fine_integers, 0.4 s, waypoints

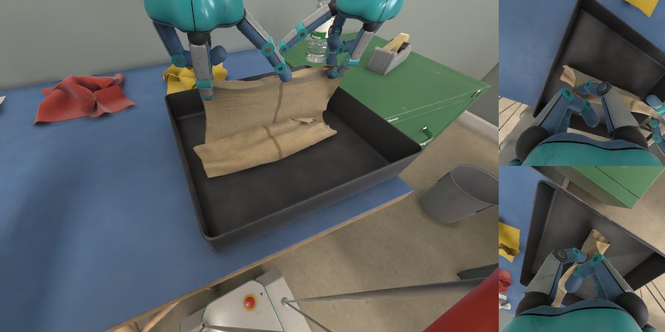R 372 -289 115, 20 0 -98, -92 33 -19, 0, tips 0 0 117, -17 0 79, 0 12 124, -98 0 107. L 371 -84 132, 20 0 -98, 92 -33 19, 0, tips 0 2 118, -17 0 79, 0 -10 124, -97 0 107. Base. Head -26 52. Camera 144 -33 253, 56 -27 -78, -44 -90 0
37151,-28928,11499,-17190,24236,-1705,0,0,26,11681,-1721,0,7933,0,1192,12423,-9775,0,10659,37083,-8429,13202,24588,17441,2441,0,0,165,11850,-1714,0,7913,0,-1032,12419,-9687,0,10730,0,0,0,-4501,9007

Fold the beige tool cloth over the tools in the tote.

36631,-28931,11733,-17188,24240,-1704,0,0,96,11597,-1701,0,7978,0,506,12097,-9798,0,10636,36456,-8352,13436,24590,17439,2441,0,0,59,11814,-1710,0,7962,0,-173,12004,-9803,0,10613,0,0,2,-4498,9007
